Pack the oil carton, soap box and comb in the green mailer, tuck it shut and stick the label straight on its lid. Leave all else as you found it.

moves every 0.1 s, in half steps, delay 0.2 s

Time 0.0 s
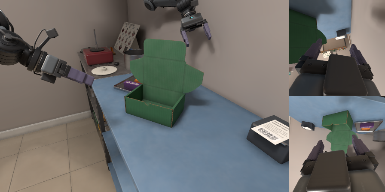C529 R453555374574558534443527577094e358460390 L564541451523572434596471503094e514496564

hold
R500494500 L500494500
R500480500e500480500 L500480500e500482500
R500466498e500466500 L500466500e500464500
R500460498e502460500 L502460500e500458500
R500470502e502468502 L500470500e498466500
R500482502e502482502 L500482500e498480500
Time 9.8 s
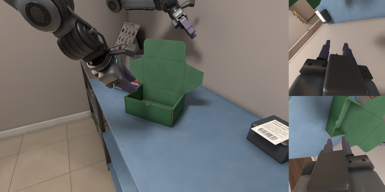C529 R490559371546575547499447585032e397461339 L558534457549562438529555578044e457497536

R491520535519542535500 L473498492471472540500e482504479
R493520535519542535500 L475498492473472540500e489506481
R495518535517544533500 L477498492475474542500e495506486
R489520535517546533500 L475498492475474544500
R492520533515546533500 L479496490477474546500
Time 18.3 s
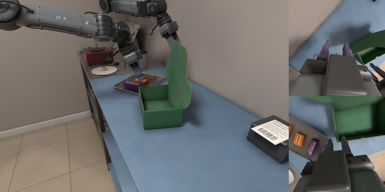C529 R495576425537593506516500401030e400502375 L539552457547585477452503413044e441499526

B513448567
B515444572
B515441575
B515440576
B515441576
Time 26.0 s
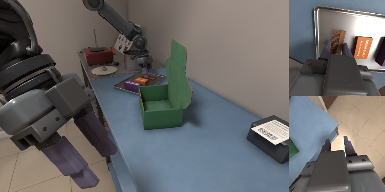C529 R484552288550585482471497404044e407457238 L507605499522596483439500421039e439492480

L496456498500498500500
L491442489
L487444461500492500500
L485450431500486500500
L483456405498484500500e426536450
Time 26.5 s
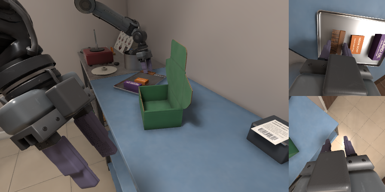C529 R484552288550585483471497404044e407457238 L505593496522596484442500419039e424496480

L484460395498480500500
L485464387500478500500
L489466384500478500500
L493470384498478500500
L497474386498478498500
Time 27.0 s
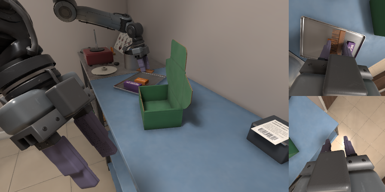C529 R484552288550585482471497404044e407458238 L500582467525596489458500409039e406504464

L501478386500476498500
L505482385500474500500
L513488383500474500500
L519492384500474500500
L524500388500472500500
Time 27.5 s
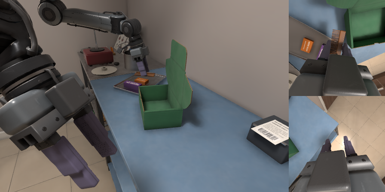C529 R484552288550585482471497404044e407458238 L502576435527596495480500402039e401506454

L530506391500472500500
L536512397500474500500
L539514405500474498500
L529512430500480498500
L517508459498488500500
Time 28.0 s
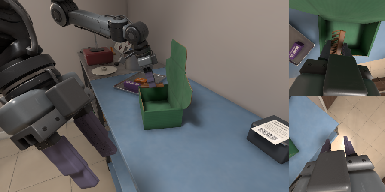C529 R484552288550585482471497404044e407458238 L510578406528596502507501400039e418508450

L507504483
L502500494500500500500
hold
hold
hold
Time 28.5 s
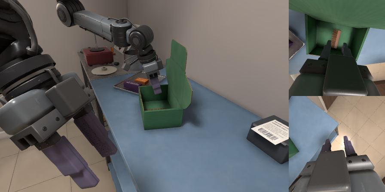C529 R484552288550585482471497404044e407458238 L513579400527596503512500401038e423507446

L497498514500502500534
L492494531500506498500
L484490559500514496500
L478486582498520494500
L475488598498522494500
L474490602500522494500
